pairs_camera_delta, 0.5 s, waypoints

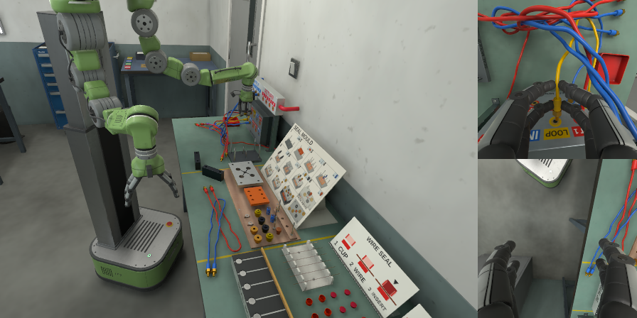R -276 114 867, -6 85 52, 93 -14 34, 126, tips 18 -74 147, 18 74 147, -18 74 147, -18 -74 147. L 28 -265 1586, -11 78 61, -26 -62 74, 2, tips 19 8 148, 18 -10 148, -18 -11 146, -18 12 146. Base. Camera 756, 6 -85 -52

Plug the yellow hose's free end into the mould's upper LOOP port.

R: position x=+0 y=+0 z=+0 | L: position x=+10 y=+8 z=+7 rotation rx=+0.0 ry=+0.0 rz=+0.1 grip=-2 thumb thumb_x=+0 thumb_y=-32 thumb_z=-21 index index_x=+0 index_y=+43 index_z=-31 middle middle_x=+0 middle_y=+39 middle_z=-27 ring ring_x=+0 ring_y=-39 ring_z=-26 | base forward=+0 left=+0 turn_left=+0.0
